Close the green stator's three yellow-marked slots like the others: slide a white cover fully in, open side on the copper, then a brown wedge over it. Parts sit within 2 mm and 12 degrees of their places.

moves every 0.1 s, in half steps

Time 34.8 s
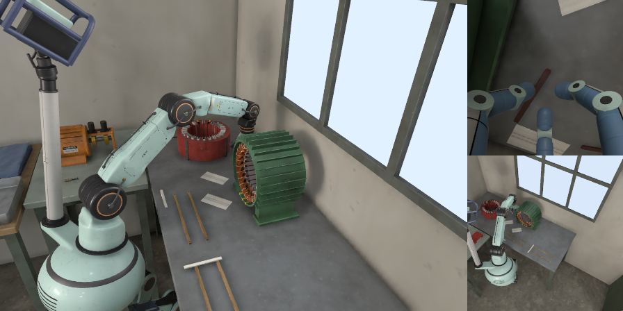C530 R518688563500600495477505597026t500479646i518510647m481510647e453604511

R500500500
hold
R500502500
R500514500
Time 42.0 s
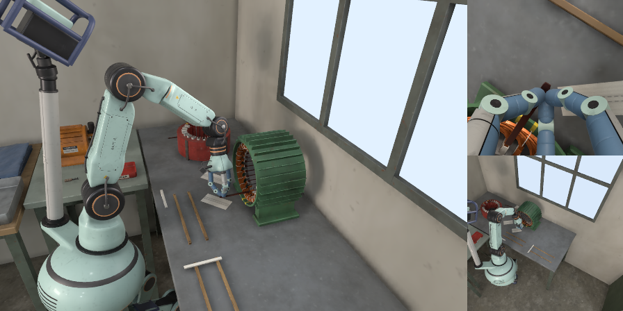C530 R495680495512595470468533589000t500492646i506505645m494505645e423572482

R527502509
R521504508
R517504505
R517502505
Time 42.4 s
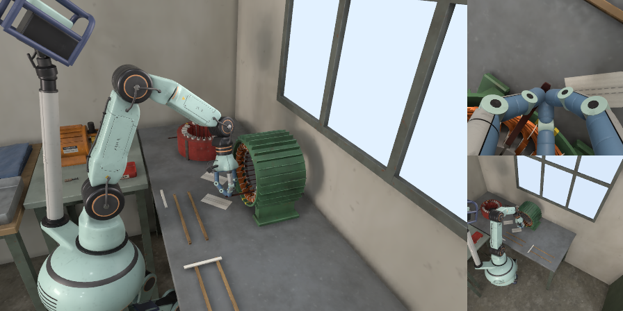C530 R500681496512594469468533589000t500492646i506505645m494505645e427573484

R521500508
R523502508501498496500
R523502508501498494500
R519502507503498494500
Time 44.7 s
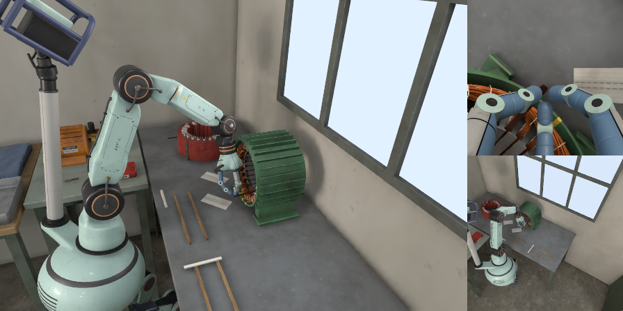C530 R504680498517595474453531583009t500488647i511506646m489506646e427574484

R472498485499466508500t500505500i496497500m504498500
R474502483499466508500t500505500i496497500m504498500
R482508485501466506500t500505500i495498500m505497500
R490514488501468506500t500504500i495498500m505497500
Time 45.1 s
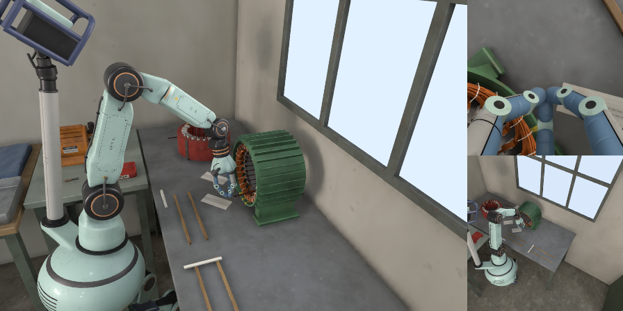C530 R499681494519596479432528568000t500493647i507504647m493504647e421571480

R501516494499476504500t500504498i496497498m504497498
R514512502500484502500t500506497i493496496m506496496
R523506506500492498500i493496496m506496496
R529500511503496492500m506496497
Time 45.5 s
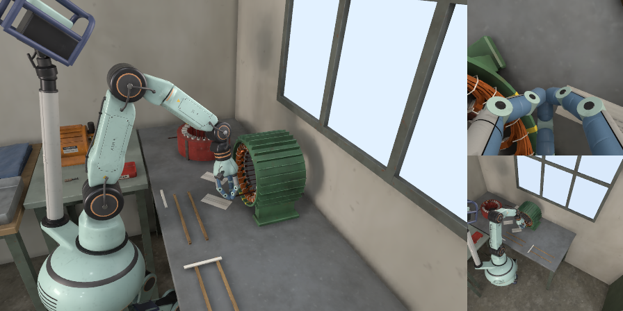C530 R502683495521596481425528560000t500493647i506504647m493504647e423572481

R528498513504498489500
R531498511504498489500t500506497i493495496m507496496
R531498511504496489500t500506498i494496497m506496497
R531498511504496489500
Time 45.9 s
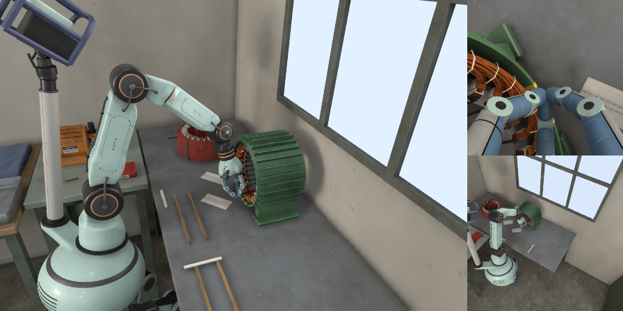C530 R509683498529594484426533559000t500493647i506504648m493504647e425572481

R531498511504498487500
R531498511504498487500t500506497i493496496m507496496
R530498513504496489500i493495496
R531498511504496489500m507495496
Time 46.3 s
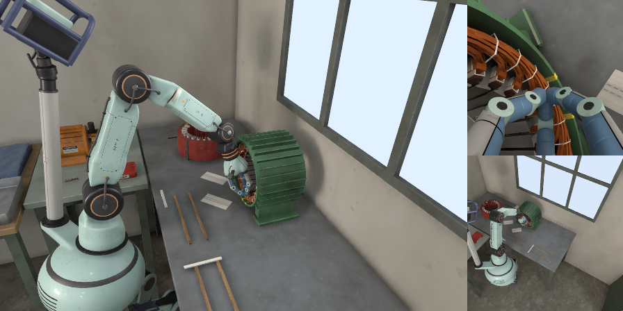C530 R516682501538592488428537559000t500494648i506504648m494504648e426573482

R525500508504498490500t500507497i492495496m508495496
R519500507503498494500t500507496i491494495m508494495
R515498507
R511498504500500498500i492495495m508495495
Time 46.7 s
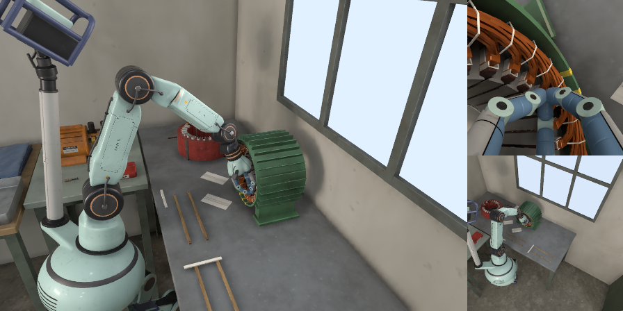C530 R520682502541591490429539559000t500494647i506504648m494504648e428574483

Ri491494495m509495495
Rt500507497m509494495
hold
Ri491493494
R502500502t500506497m508494495
R490498498500500502500t500501498i496496496m504496496
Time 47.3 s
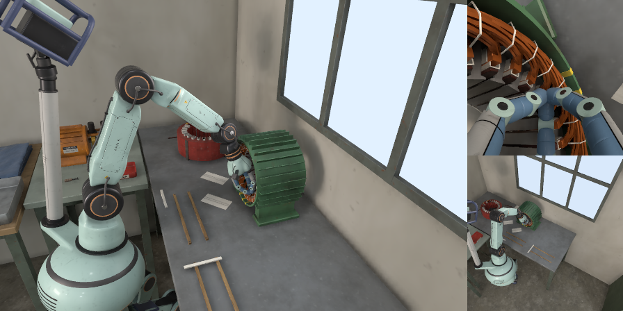C530 R520682502541591489429539559000t500495647i506505648m494505648e428574483

R473496491499502506500t500491499i505502498m495502498
R444494482498508512500t500486499i511506499m489506499
R423490475497516516500t500486500i511506500m489506500
R416490471499524520500i509505501m491505501
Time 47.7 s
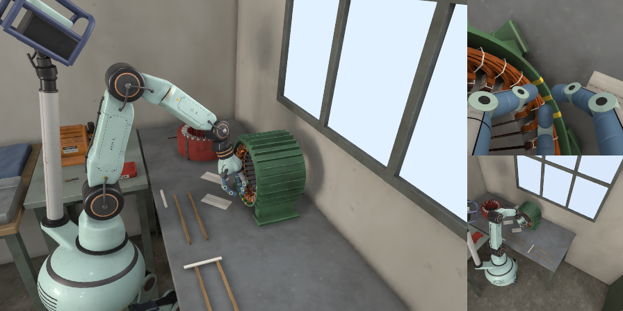C530 R507680498532594485431534564021t500481647i515509646m485509646e422571480

R418492468499528520500
R423494452501528518500t500499500
R431496431503528517500
R446500410506524513500
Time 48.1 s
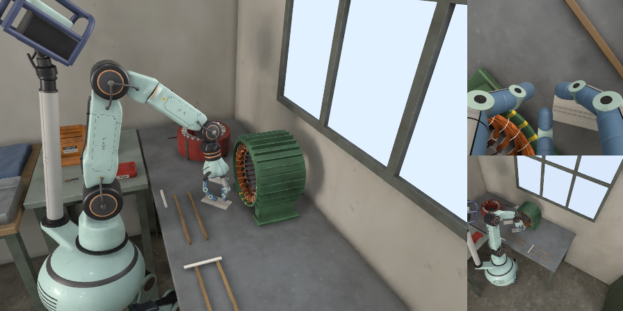C530 R491679485517597482442524578026t500479647i518511647m482511647e413568476

R461504398509518510500
R468506393511514508500
R470504391511514508500
R472504392509516508500
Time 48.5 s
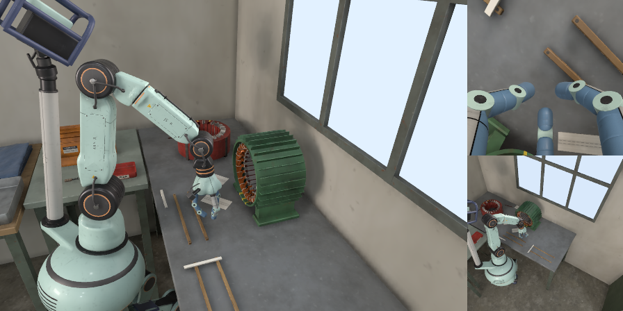C530 R483680462510599489450514586027t500479647i518511647m482511647e407567474

R471506394509514508500
R470506391509514508500
R470506389509514508500
R473512396507514507500
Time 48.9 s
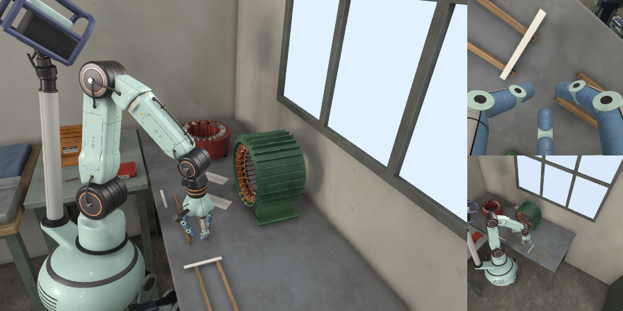C530 R477681440504600497459505591027t500479647i518511647m482511647e410568474

R475516407507514507500
R483520432505510507500
R491520460501506504500
R497512483
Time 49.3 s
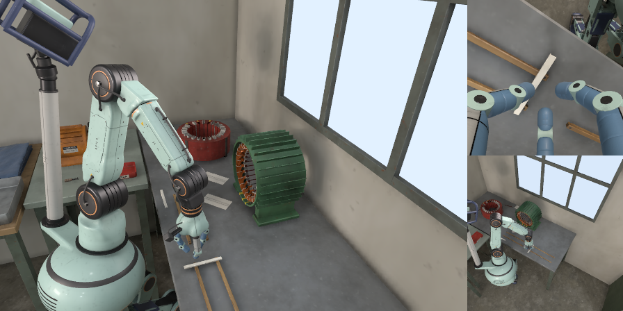C530 R474685428500600500465500594027t500479647i518511647m482511647e419568469

R499504496
hold
hold
R500516500
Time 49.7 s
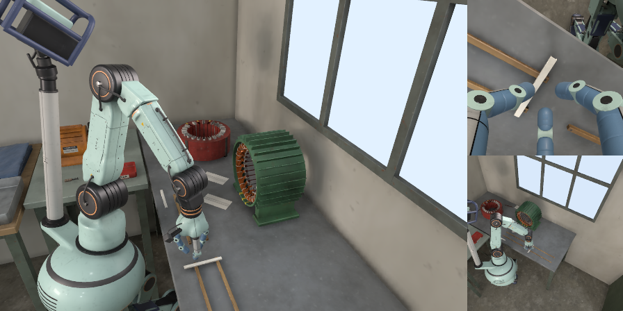C530 R474686427500600500465500594027t500479647i518511647m482511647e419569469

R498534500500502500500
R498544500
R498544498500502500500
R498536498
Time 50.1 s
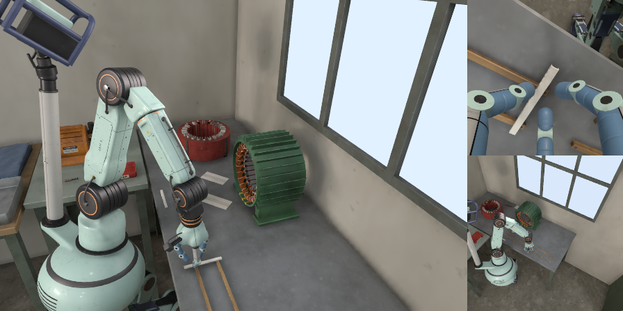C530 R473695427500600500467500594027t500479647i518511647m482511647e425570466

R498524500
R500516500
R500510500
R500510502
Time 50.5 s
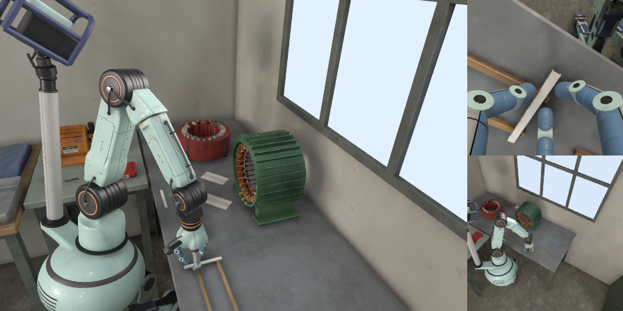C530 R473697427501600499467501594026t500480646i518511647m482511647e427570465

hold
hold
Rt500503501i495497500m505497500
hold
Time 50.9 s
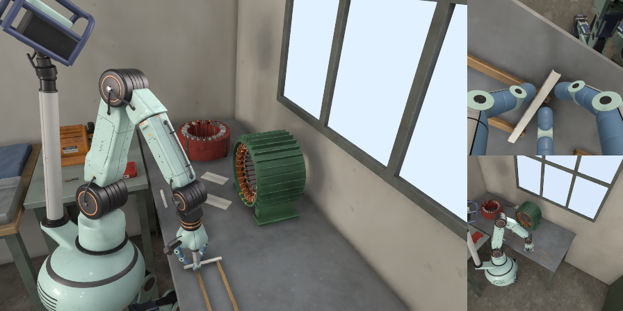C530 R473697427501600499467502594023t500480646i517510647m483510647e427570465

Ri495497500
Rt500504501i495497500m505497500
Ri495497500m505497500
R499510504504500503500t500505500i495497500m505497500
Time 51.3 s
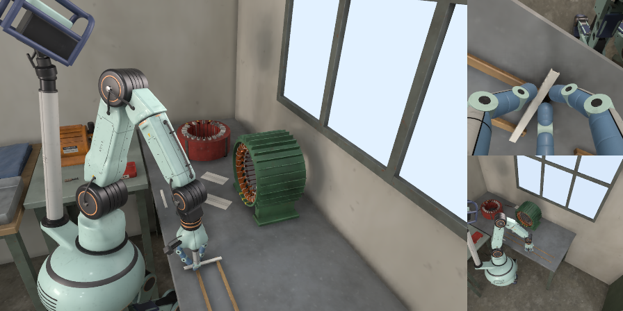C530 R473697427501600498467502594014t500482647i511506647m488507648e427570465

Rt500506499i494497499m501499499
Rt500506500i494497500
Rt500501500i495497500
Rt500503498i496497497m507496497
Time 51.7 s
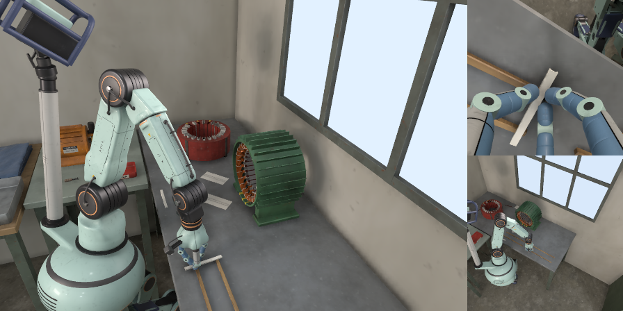C530 R474697427501600498467502594009t500483647i506505648m488507647e427570465

Rt500506497i494496495m510494496
hold
R496506501i494496496m511494495
R496498501t500507498i493495495m512493494
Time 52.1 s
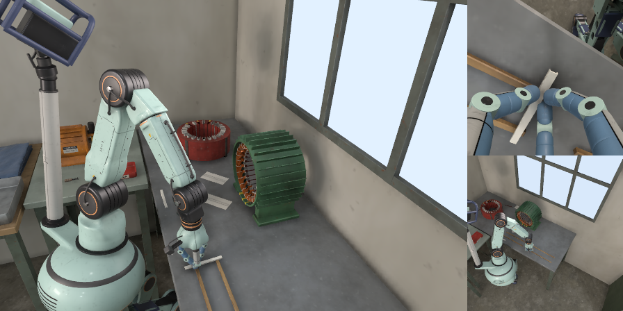C530 R473697427500600499467501594006t500485646i504504645m489506648e427570465

R496490501t500507497i492495494m513493493
R498480500
R498472500i495496497
R500466500i494497497
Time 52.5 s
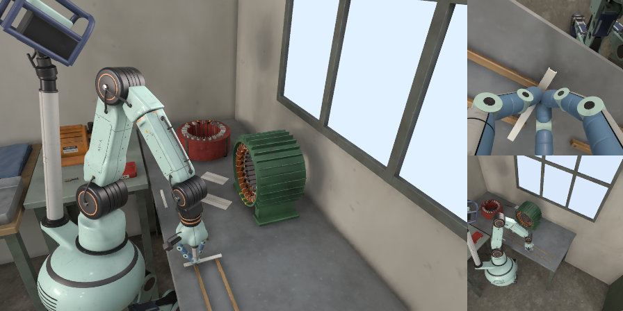C530 R473692427500600500467500594000t500488645i503502644m492503646e424570466

R500466500t500505498
R500472500
R500480500
Ri493496496
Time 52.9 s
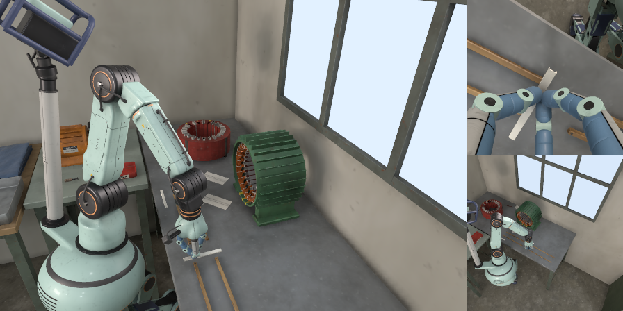C530 R473687427500600500467500594000t500488645i503502644m492503646e420569469

Rm510496494
Rt500506497m511496494
hold
R502498513
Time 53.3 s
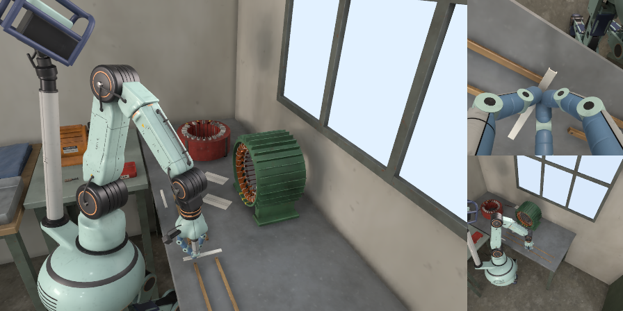C530 R473687427500600500467500594000t500488645i503502644m492503646e420569469

R504496533498500500500
R508494560494500497500
R509492589492500497500
R512488606492502497500
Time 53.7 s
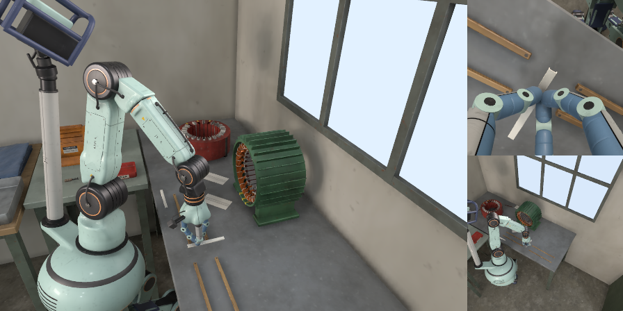C530 R475685442501600495467505594000t500488645i503502644m492503646e414568473

R513488612492502497500
R513488612495500495500
R513486614495500495500
R513486614494502497500
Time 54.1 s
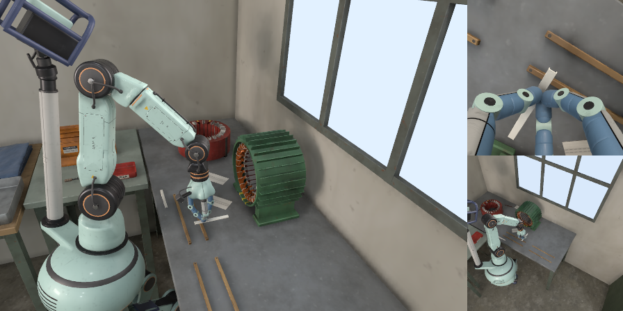C530 R478682466505599489468512594000t500488645i503502644m492503646e406567474

R515488614494502497500
R515490612494502497500
R517490613495500495500
R526494596494500497500
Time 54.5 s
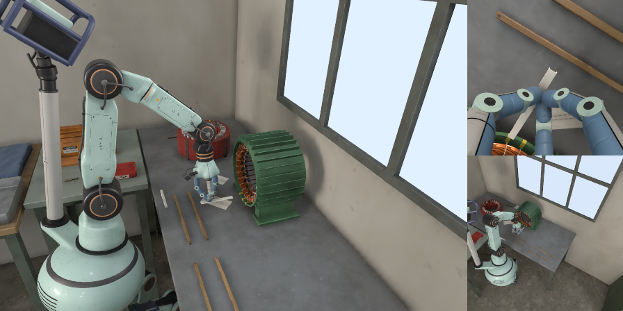C530 R481680490508598483469518593000t500488645i503502644m492503646e409568475

R540500574
R547506549500500500500
R536508524500500498500
R521504510
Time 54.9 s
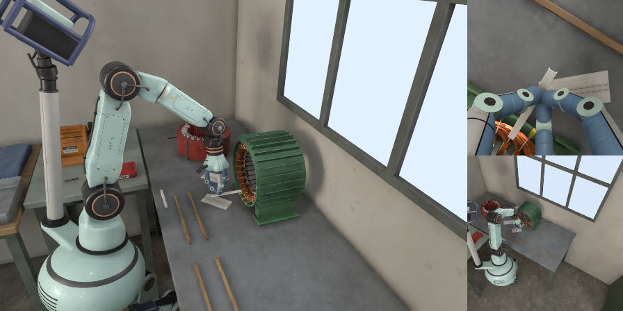C530 R490681499508598481469520593000t500488645i503502644m492503646e419570480

hold
hold
hold
R511502504
R525504508500500498500
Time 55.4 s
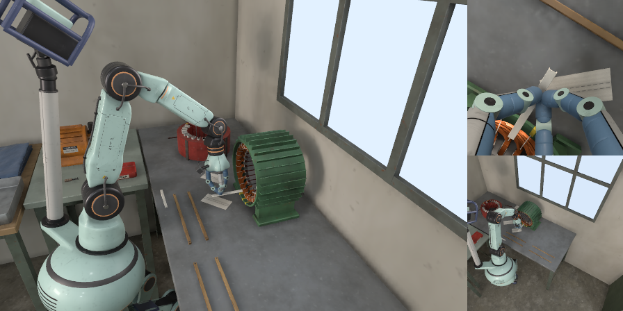C530 R491681499508598482470520593000t500488645i503502644m492503646e420571480

R535506510
R536506512500498498500
R534504512
R531502509501500496500
